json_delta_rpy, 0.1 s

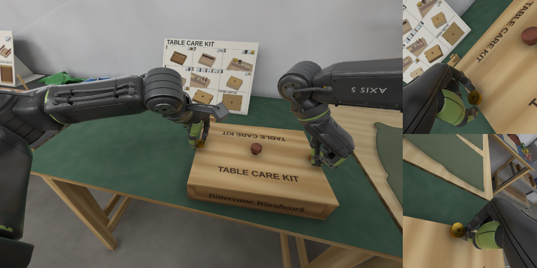R 463 -202 87, 1 0 -100, -28 -96 0, 0, tips 13 43 125, 17 53 126, 6 44 69, -10 41 62, -21 40 56. L 466 111 90, 1 0 -100, -98 21 -1, 16, tips 10 -26 124, 20 -69 126, 7 -44 69, -10 -42 62, -21 -41 56. Base. Camera 104 21 416, 76 17 -63, 22 -97 0

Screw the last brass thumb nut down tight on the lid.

{"left": {"grip": 0.12, "thumb": {"thumb_x": 0.0, "thumb_y": -4.5, "thumb_z": -0.5}, "index": {"index_x": 0.8, "index_y": 4.7, "index_z": -0.4}}}
